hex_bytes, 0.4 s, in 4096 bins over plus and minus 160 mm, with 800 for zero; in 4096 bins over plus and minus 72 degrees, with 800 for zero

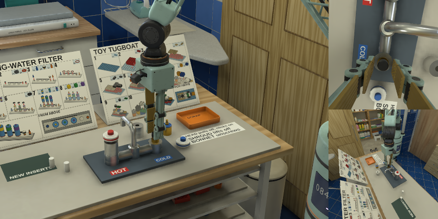R -25 777 1421, 0 100 0, -48 0 88, 40. Camera 886, 0 44 90, 100 -1 0

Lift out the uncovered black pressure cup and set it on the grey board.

7FF800800800800800FDE
